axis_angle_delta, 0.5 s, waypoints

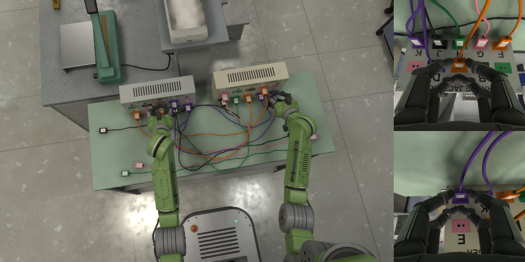R 654 -312 905, 73 0 -68, 0 100 0, 18, tips 18 -15 146, 18 19 146, -18 4 146, -18 -7 146. L 656 169 969, 73 -1 -68, 2 100 0, 18, tips 19 17 146, 18 -17 146, -18 -6 146, -18 5 146. Base. Camera 280 91 2014, 25 -4 -97, -17 -99 0

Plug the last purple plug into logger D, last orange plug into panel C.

right position: 0.3 0.1 0.2; rotation: -0.01 -1.00 0.00 15.0; gripper: 0.3; thumb: 0.0 1.2 -0.5; index: 0.0 -1.7 -0.7; middle: 0.0 -1.7 -0.9; ring: 0.0 1.6 -0.8
left position: 0.3 0.0 0.2; rotation: -0.02 -1.00 0.00 15.6; gripper: 0.4; thumb: 0.0 -1.2 -0.5; index: 0.0 1.6 -0.6; middle: 0.0 1.5 -0.8; ring: 0.0 -1.5 -0.8
base: 0.0 0.0 0.0
